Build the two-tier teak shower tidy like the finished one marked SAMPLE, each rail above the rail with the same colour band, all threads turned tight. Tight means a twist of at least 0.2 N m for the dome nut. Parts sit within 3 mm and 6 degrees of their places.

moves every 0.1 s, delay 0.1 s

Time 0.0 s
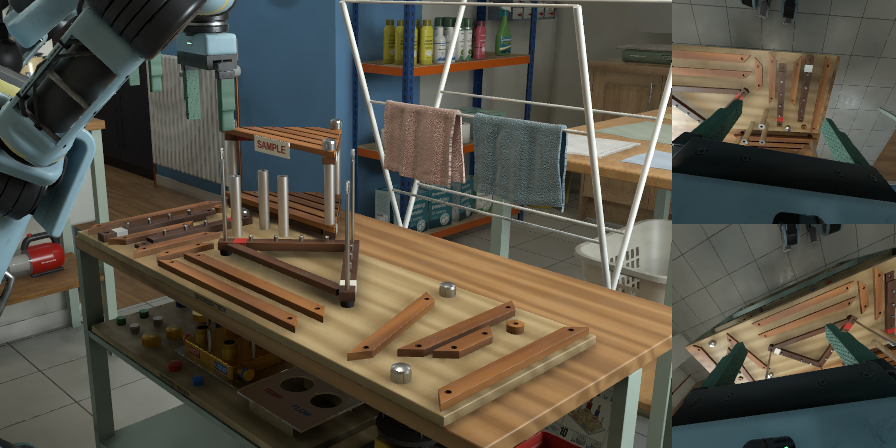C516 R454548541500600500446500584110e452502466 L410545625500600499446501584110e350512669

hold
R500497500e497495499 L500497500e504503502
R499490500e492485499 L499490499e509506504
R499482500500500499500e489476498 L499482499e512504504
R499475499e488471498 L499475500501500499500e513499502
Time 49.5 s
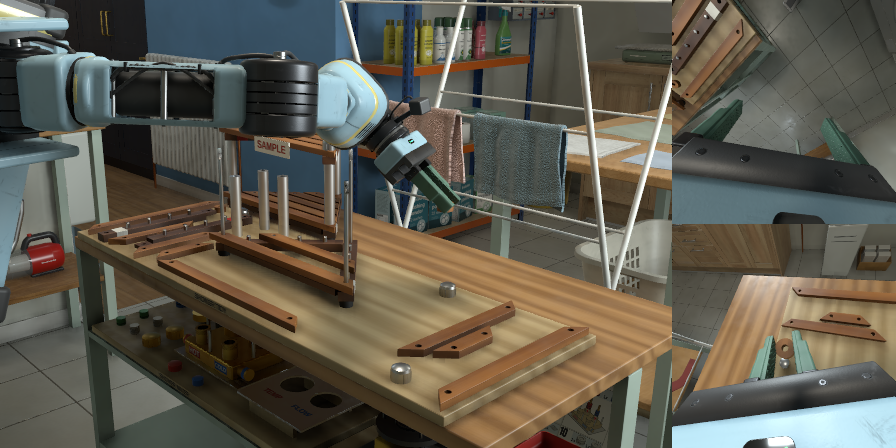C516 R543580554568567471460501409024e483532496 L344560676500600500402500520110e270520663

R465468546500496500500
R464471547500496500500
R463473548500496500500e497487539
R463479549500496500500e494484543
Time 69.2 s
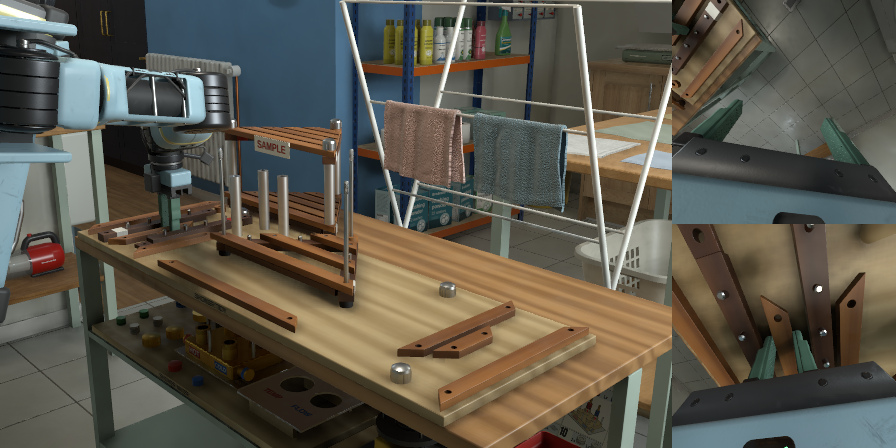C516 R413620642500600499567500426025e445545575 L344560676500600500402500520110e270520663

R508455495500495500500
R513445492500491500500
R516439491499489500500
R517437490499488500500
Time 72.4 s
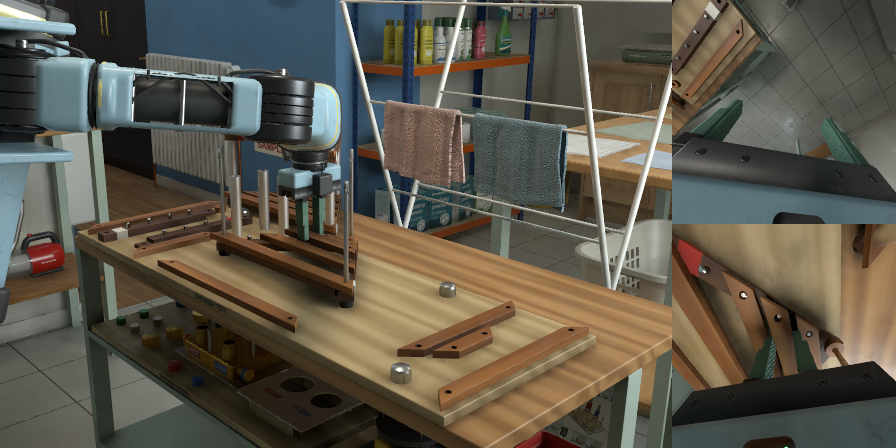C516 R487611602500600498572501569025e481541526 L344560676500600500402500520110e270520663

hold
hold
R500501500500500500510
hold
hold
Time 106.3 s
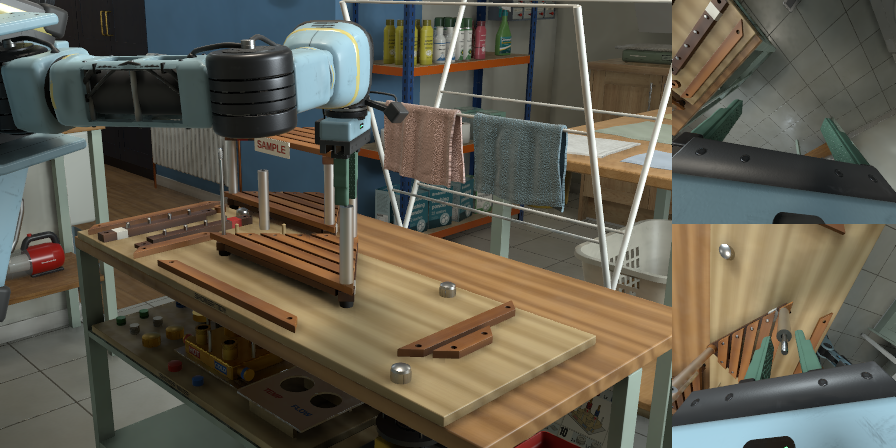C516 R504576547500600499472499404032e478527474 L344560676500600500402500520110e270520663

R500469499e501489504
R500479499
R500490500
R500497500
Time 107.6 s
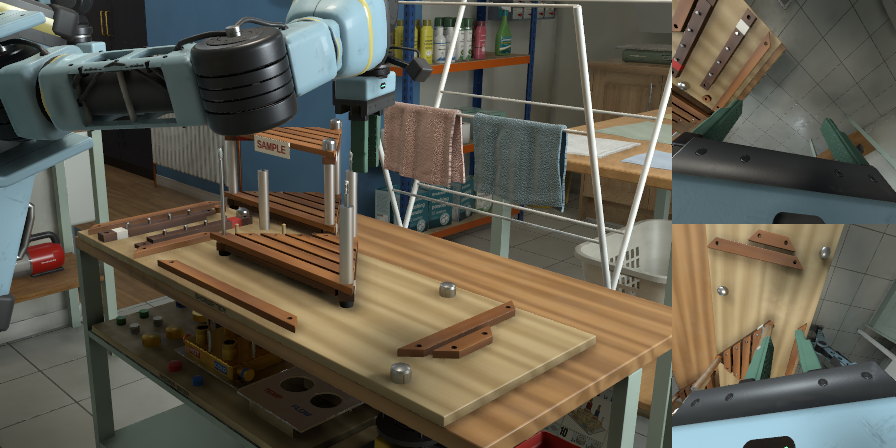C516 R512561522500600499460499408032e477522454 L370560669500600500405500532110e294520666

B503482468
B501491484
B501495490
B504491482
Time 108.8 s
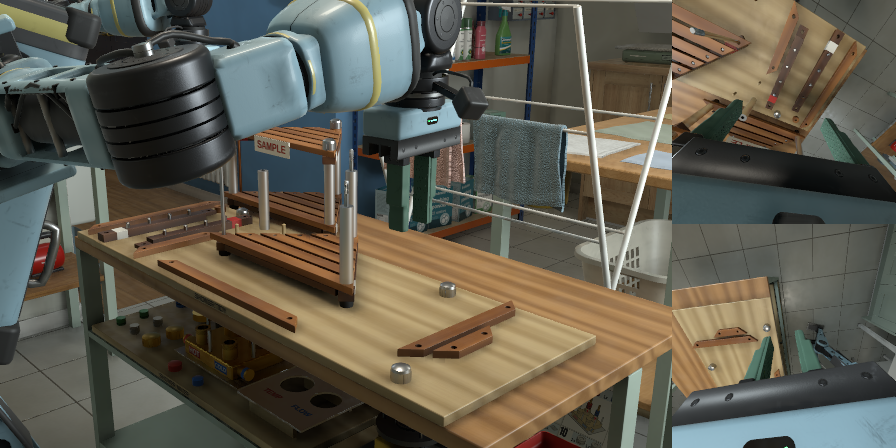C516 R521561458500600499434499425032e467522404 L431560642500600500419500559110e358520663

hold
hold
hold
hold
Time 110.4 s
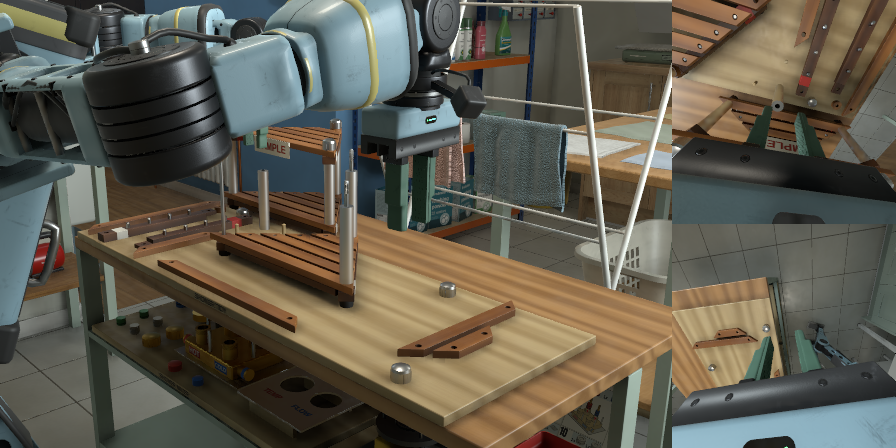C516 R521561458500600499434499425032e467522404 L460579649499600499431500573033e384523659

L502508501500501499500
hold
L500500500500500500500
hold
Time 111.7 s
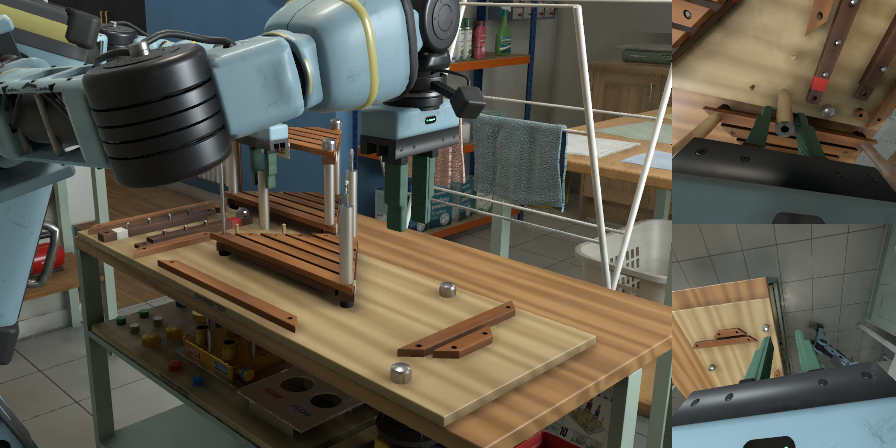C516 R520561458500600499434499425032e467523404 L463599649500600499432500574033e387530658

hold
L500500500500500500467
hold
hold
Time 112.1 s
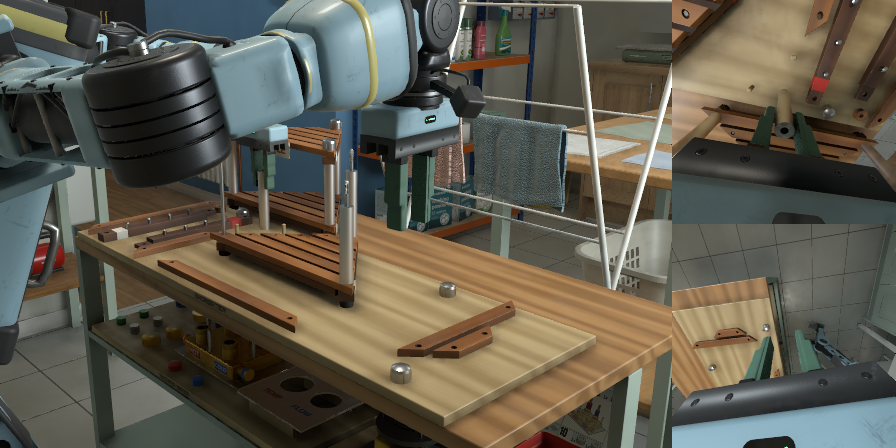C516 R520561458500600499434499425032e467523404 L462599649500600499432501574022e387531658

hold
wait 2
L500488500
L500474500
L500458500
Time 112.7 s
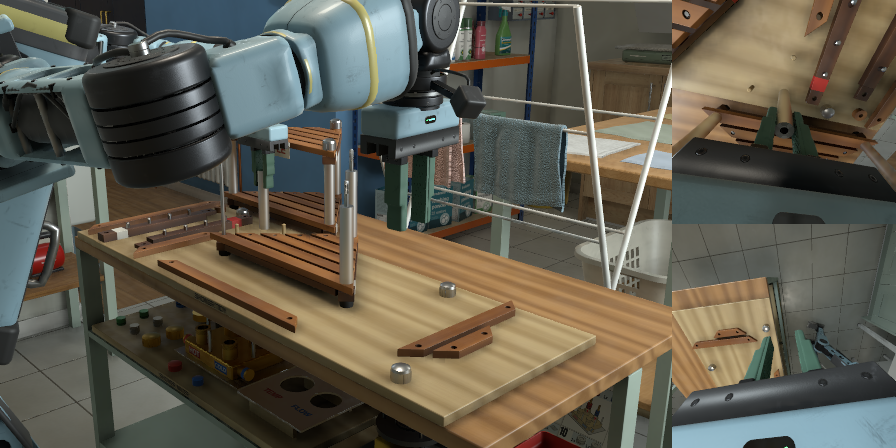C516 R520561458500600499434499425032e467523404 L462598649500600499432501574021e387530659

L499448498500501500500
L497444489500507500500e497476499
L494447478500515500500
L491454466500524501500
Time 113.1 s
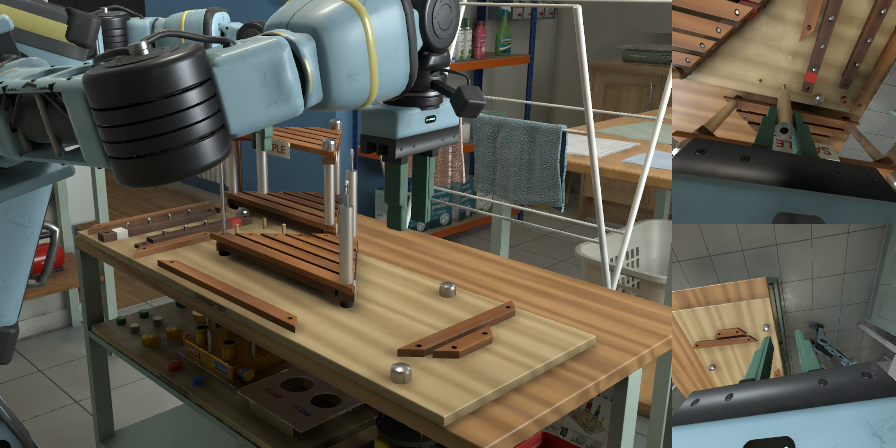C516 R520561459500600499434499425032e467523404 L462576647501600499436501577021e385522659

L488460456500531501500
L487462451500534501500
L487463451500534501500e506481494
L488464452500534500500
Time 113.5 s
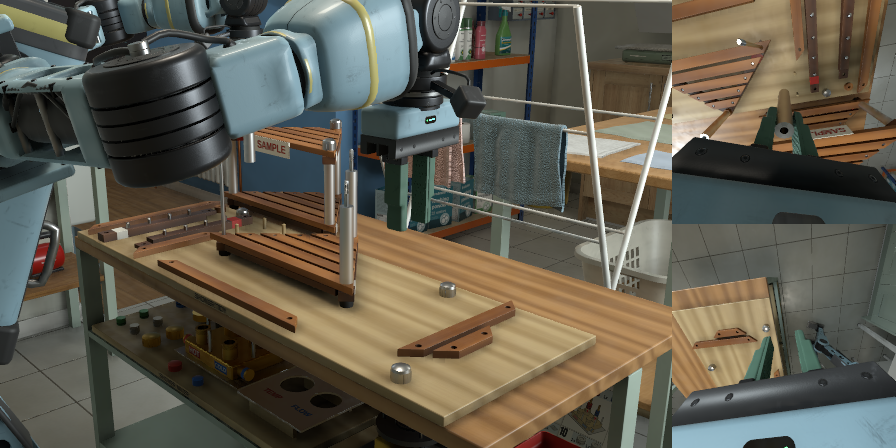C516 R520561458500600499434499425032e467523404 L457558630500600500474500596021e386515657

L489467455500532501500
L490474464499526501500
L493483473499519501500
L496497484499511500500
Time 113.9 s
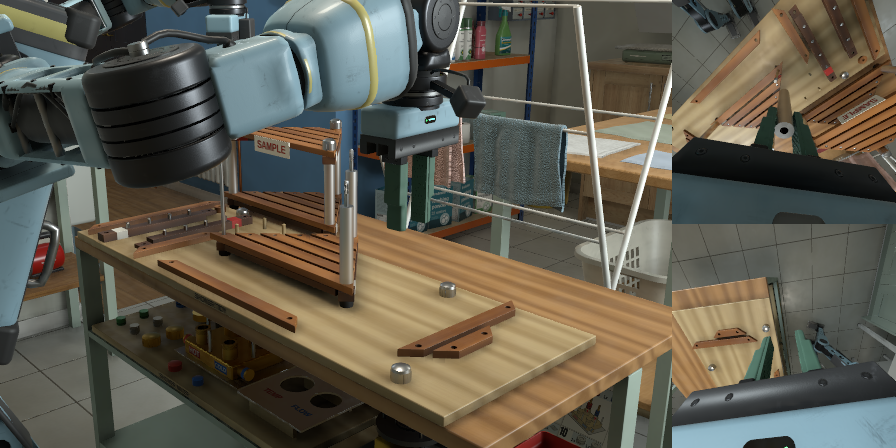C516 R520561458500600499434499425032e467523404 L452543611500600500520500598021e390507654

L498508493500505500500
L500509498
hold
hold
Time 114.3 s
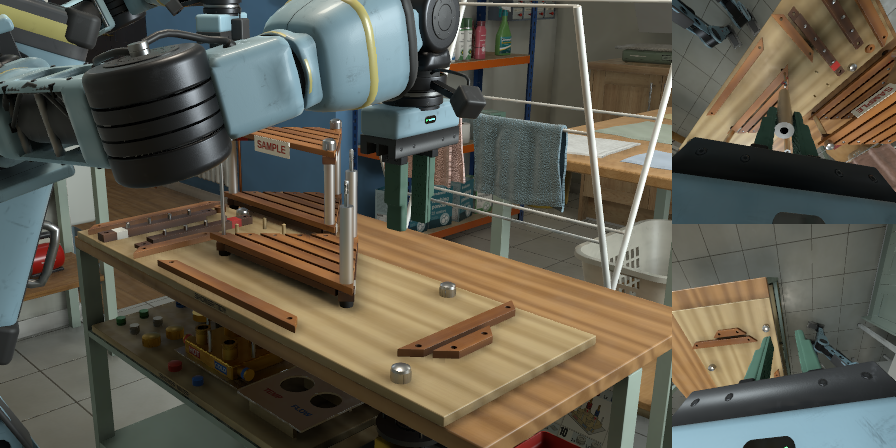C516 R520561458500600499434499425032e467523404 L451544607500600500531500595021e392508653

hold
hold
L493503503
L487506505499500500500
L490508504
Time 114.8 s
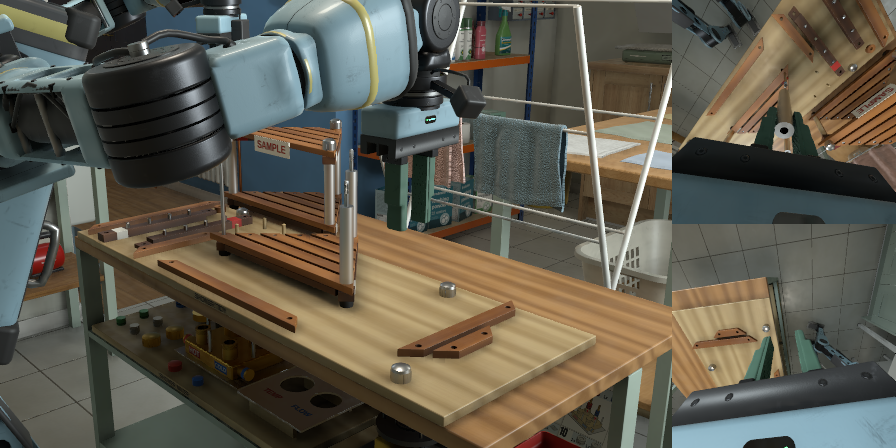C516 R521561458500600499434499425032e467523404 L450545607500600500530500595021e391508654

L497508501
L500507500
L501506500
L500506500e499499500
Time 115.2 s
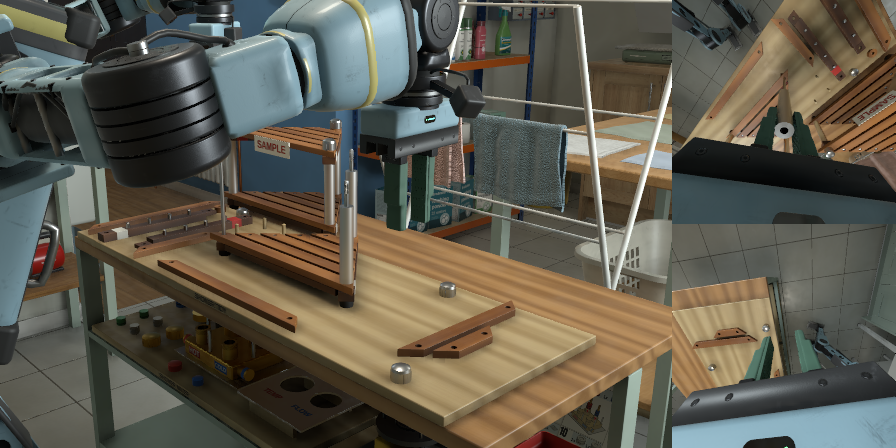C516 R520561458500600499434499425032e467523404 L447548608500600499530501595021e389510655

L500506500
hold
L500501500
hold
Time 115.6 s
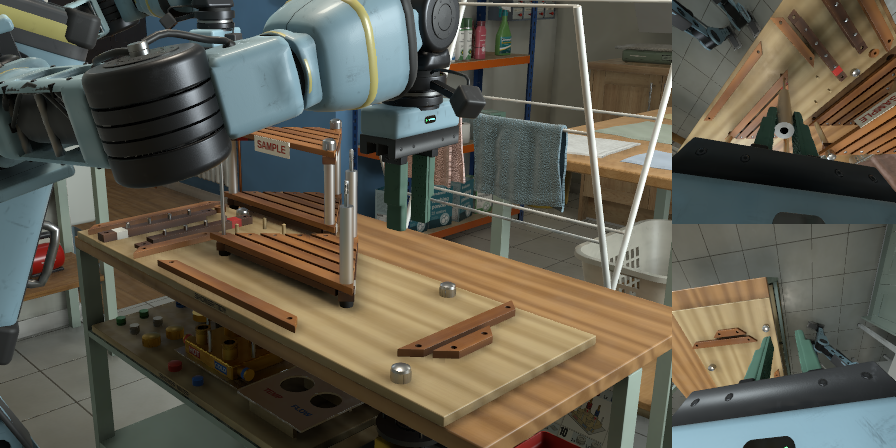C516 R520561458500600499434499425032e467523404 L447550608500600499530501595021e388511656

hold
L500513500
L500527500
L500538500
L500544500
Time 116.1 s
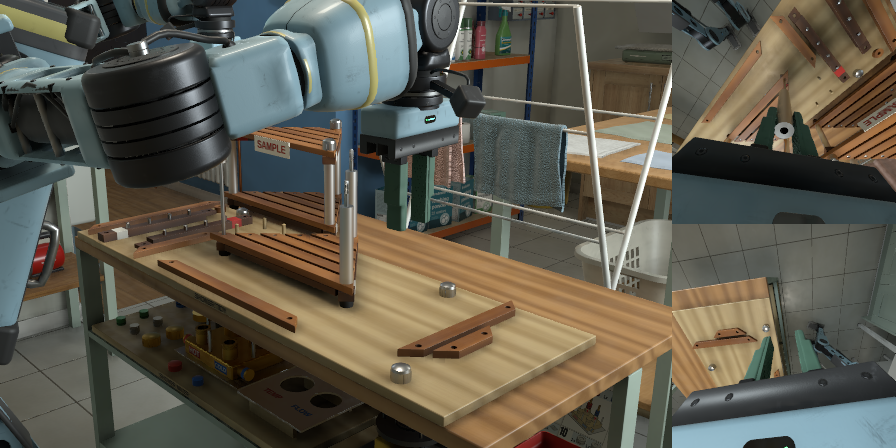C516 R520561458500600499434499425032e467523404 L447556608500600499530501595021e388513656

L500546500e499517503
L500547500
L500542500
L500538500
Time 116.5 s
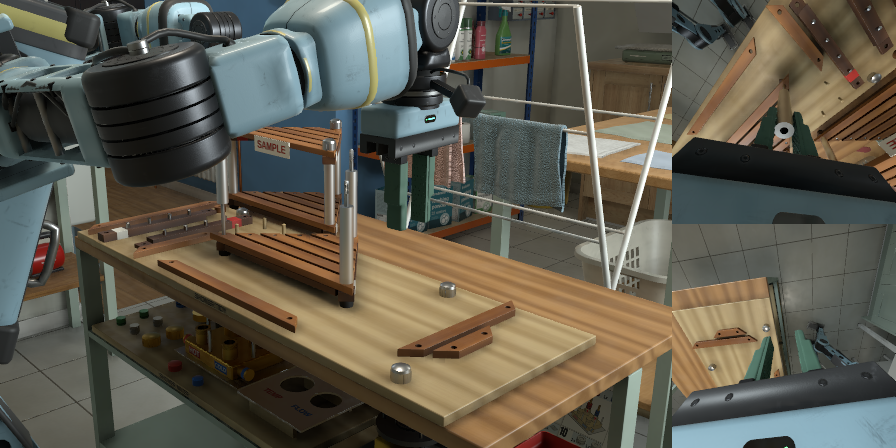C516 R520561458500600499434499425032e467522404 L447576608500600499530501595021e388521658

L501528500
L500518500
L500508500
hold
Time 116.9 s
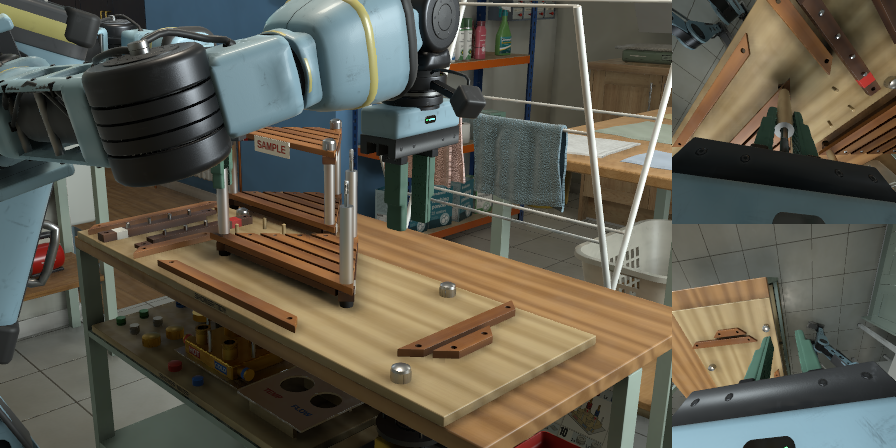C516 R520561458500600499434499425032e467522404 L447589608500600499530501595021e388528658

hold
L500501500500500500510
hold
hold
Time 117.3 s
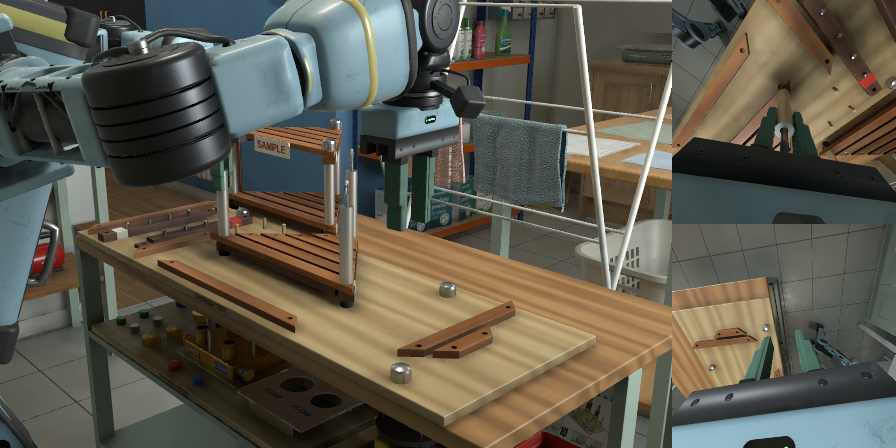C516 R520561458500600499434499425032e467522404 L447589608500600499530501595028e388528658

hold
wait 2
L500487500
L501472500
L501455500500501500500e500477498
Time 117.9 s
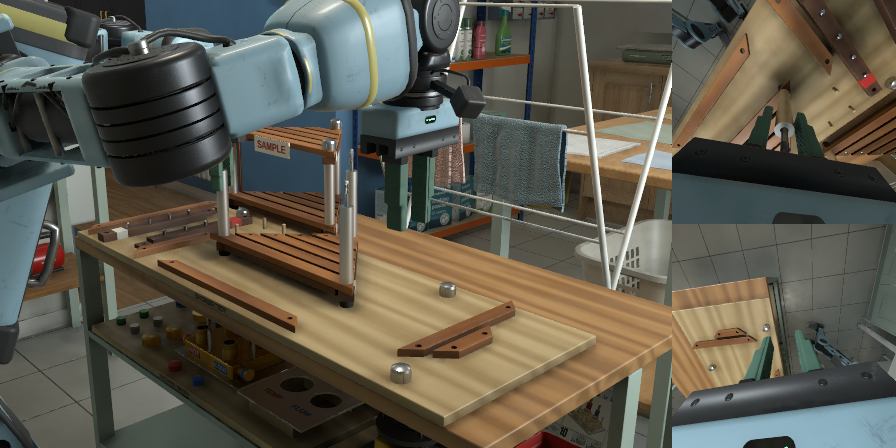C516 R520561458500600499434499425032e467522404 L447588608500600499530501595031e388527658

L500444500500503501500
L500438500500510500500
L499443501500517500500
L497457506500525500500
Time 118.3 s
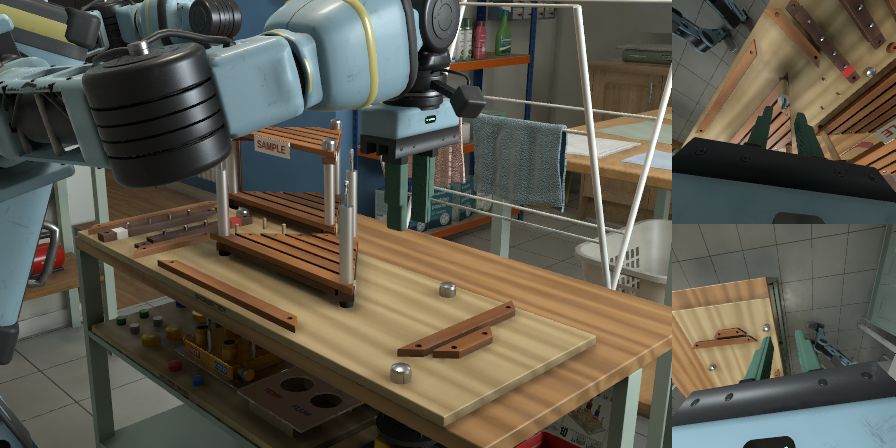C516 R520561458500600499434499425032e467522404 L447565608500600499537501593031e388517657

L496474512500531501506e493492501
L494489518501535501500e489500504
L493497520501538500500e486506506
L493501521500539500500e485507506
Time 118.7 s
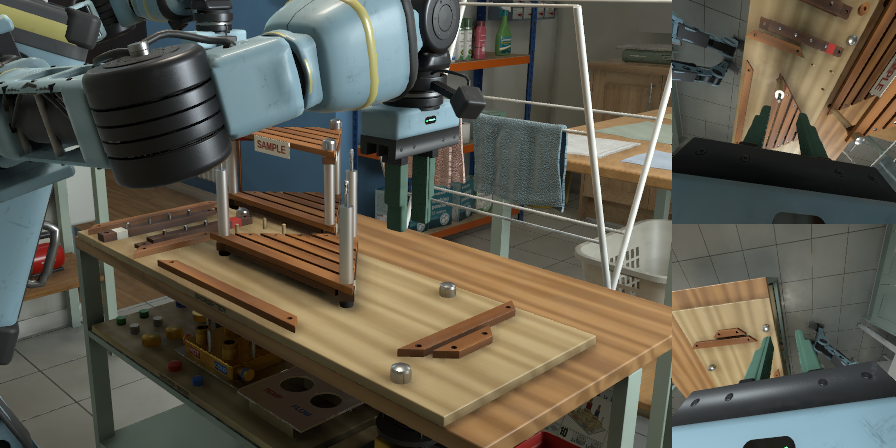C516 R520561458500600499434499425032e467523404 L445551613500600500574501568037e385513657

L493501522500540500500e485505505
L493501521500539500500
L493501521500539500500
L493506522501540500500
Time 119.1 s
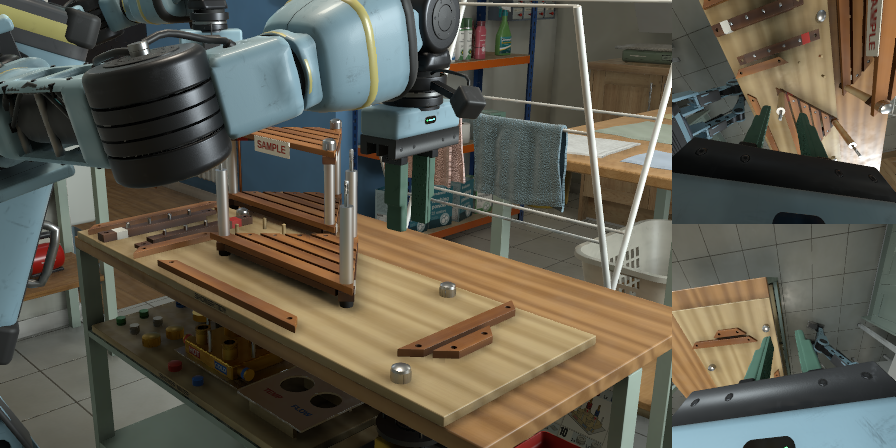C516 R520561458500600499434499425032e467523404 L442552622500600499599500515037e378516660

L492513523501540500500
L492529524500538500500
L492545524500534500500
L492556521501526500500e480518503
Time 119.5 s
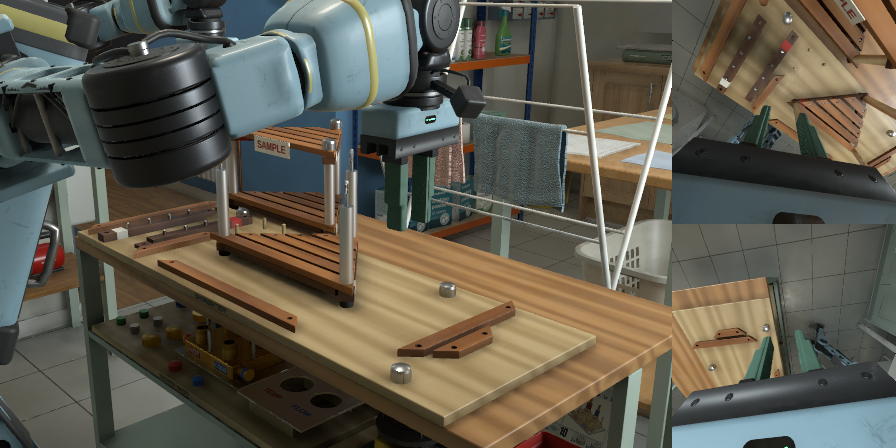C516 R520561458500600499434499425032e467523404 L439558632500600499590499457037e371522662

L494562518501518500500e482517502
L495564515500511500500e487518501
L496563513500508500500
L496559512500506500500
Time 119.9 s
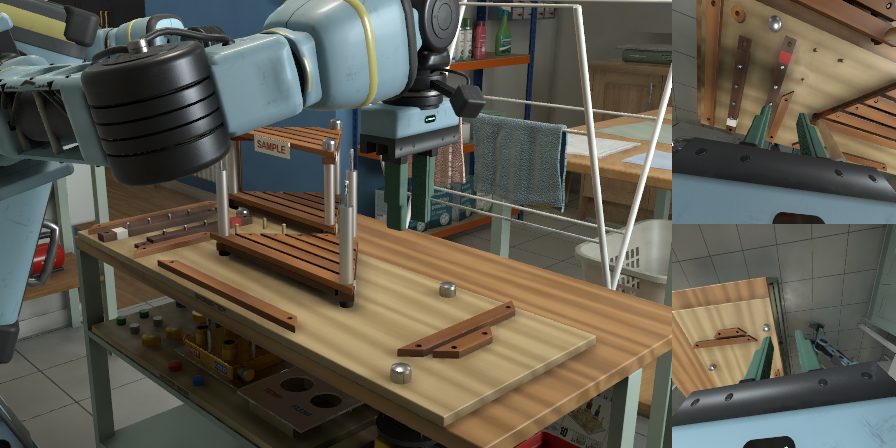C516 R520561458500600499434499425032e467522404 L436585640500600500574500432037e363531663

L496553510500505499500
L497539506500504499500
L499524503
L500511501
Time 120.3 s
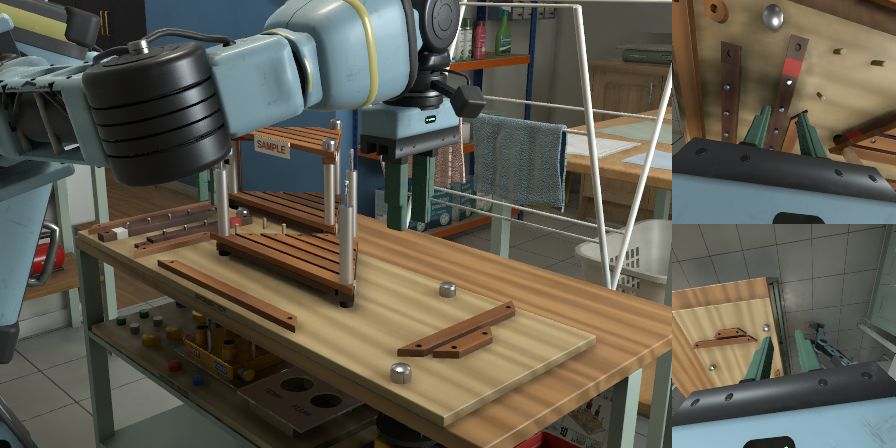C516 R520561459500600499434499425032e467522404 L435607644500600499568499427037e362538663

L501504500
L501500500
hold
hold
L500512500
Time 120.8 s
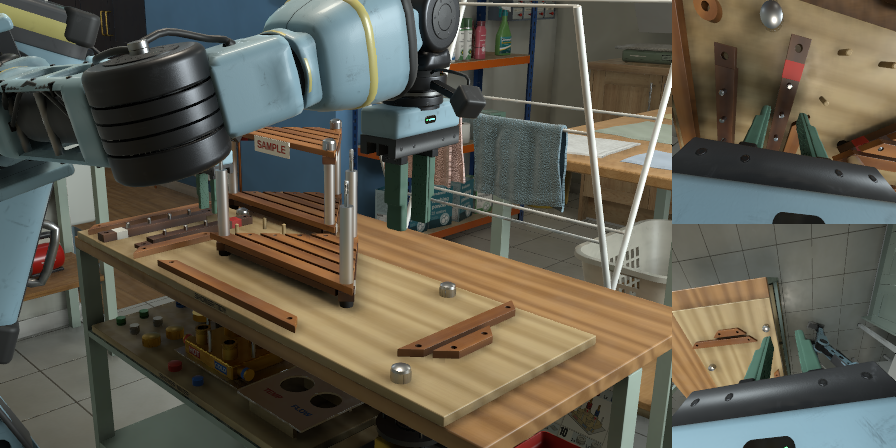C516 R520561458500600499434499425032e467522404 L435610645500600499568499426037e362539663

L499524500500501500500
L499526499
L500520500e506504499
L500512500
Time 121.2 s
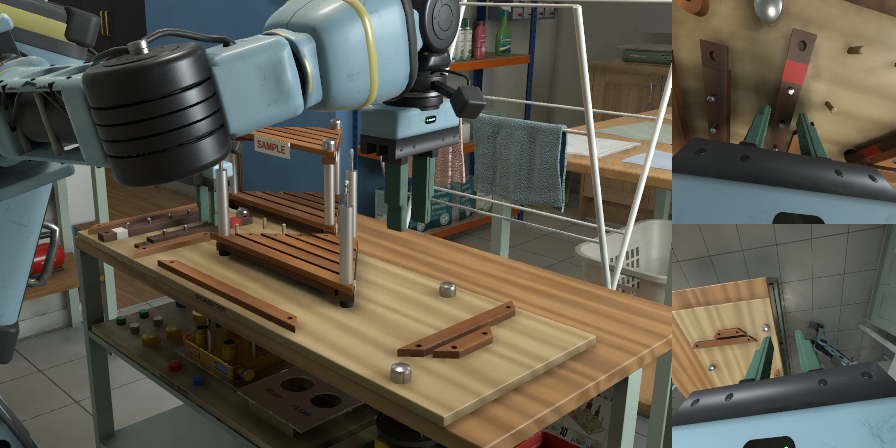C516 R520561458500600499434499425032e467522404 L435618644500600499567499426037e363541663

L500503500500500500500
hold
L500500500500500500463
hold
